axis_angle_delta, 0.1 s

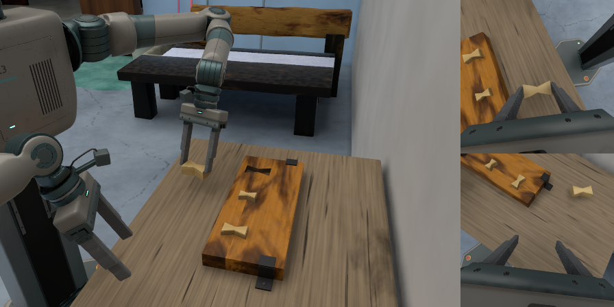R 507 -123 129, 30 27 -91, 67 -74 0, 100. L 403 258 88, 1 -37 -93, -100 -3 0, 73. Base. Camera 986 -483 684, -46 73 -51, 85 52 -2

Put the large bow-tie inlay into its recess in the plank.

right position: 0.0 0.0 0.0
left position: 0.2 0.3 1.2; rotation: -0.50 0.03 0.86 0.1; gripper: 5.9
base: 0.0 0.0 0.0
